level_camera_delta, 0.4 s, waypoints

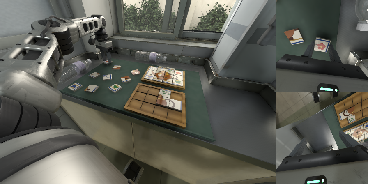R 284 39 157, 0 100 0, -83 0 56, 110. L -212 260 615, 0 100 0, -80 0 60, 46. Base. Head 34 42. Camera 299, 0 67 74, 100 0 0

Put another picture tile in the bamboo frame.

R500500500 L556476451500548500494 B500500500 E500500
